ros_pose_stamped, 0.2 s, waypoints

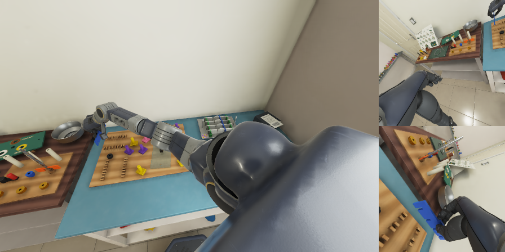R 793 -168 125, 43 -24 -87, 62 78 9, 0, tips 15 38 124, 23 54 125, 6 53 125, -10 43 56, -22 42 51. L 354 395 343, 0 0 -100, -100 0 0, 96, tips 15 12 123, 21 -106 124, 4 -106 125, -13 -107 122, -28 -104 102. Base. Head -52 44. Camera 84 -63 663, 44 -57 -70, -79 -62 0
right_pose: {position: {x: 0.7934, y: -0.1679, z: 0.1252}, orientation: {x: 0.329, y: 0.909, z: -0.043, w: 0.251}}
right_gripper: {position: 0.0000}
right_thumb: {thumb_x: 0.0148, thumb_y: 0.0385, thumb_z: 0.1238}
right_index: {index_x: 0.0232, index_y: 0.0536, index_z: 0.1252}
right_middle: {middle_x: 0.0058, middle_y: 0.0532, middle_z: 0.1252}
right_ring: {ring_x: -0.0102, ring_y: 0.0426, ring_z: 0.0556}
right_little: {little_x: -0.0218, little_y: 0.0417, little_z: 0.0506}
left_pose: {position: {x: 0.3541, y: 0.3951, z: 0.3429}, orientation: {x: 0.707, y: -0.707, z: 0.000, w: 0.002}}
left_gripper: {position: 0.0960}
left_thumb: {thumb_x: 0.0151, thumb_y: 0.0121, thumb_z: 0.1231}
left_index: {index_x: 0.0211, index_y: -0.1057, index_z: 0.1242}
left_middle: {middle_x: 0.0040, middle_y: -0.1062, middle_z: 0.1253}
left_ring: {ring_x: -0.0125, ring_y: -0.1069, ring_z: 0.1216}
left_little: {little_x: -0.0281, little_y: -0.1044, little_z: 0.1022}
base: {forward: 0.0000, left: 0.0000, turn_left: 0.000}
head: {pan: -0.906, tilt: 0.769}

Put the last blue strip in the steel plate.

right_pose: {position: {x: 0.7892, y: -0.1736, z: 0.1336}, orientation: {x: 0.329, y: 0.909, z: -0.043, w: 0.251}}
right_thumb: {thumb_x: 0.0161, thumb_y: 0.0545, thumb_z: 0.1179}
right_index: {index_x: 0.0216, index_y: 0.0457, index_z: 0.1222}
right_middle: {middle_x: 0.0051, middle_y: 0.0448, middle_z: 0.1211}
right_ring: {ring_x: -0.0103, ring_y: 0.0427, ring_z: 0.0555}
right_little: {little_x: -0.0213, little_y: 0.0413, little_z: 0.0514}
left_pose: {position: {x: 0.3539, y: 0.3951, z: 0.3427}, orientation: {x: 0.707, y: -0.708, z: 0.000, w: 0.001}}
base: {forward: 0.0000, left: 0.0001, turn_left: 0.000}
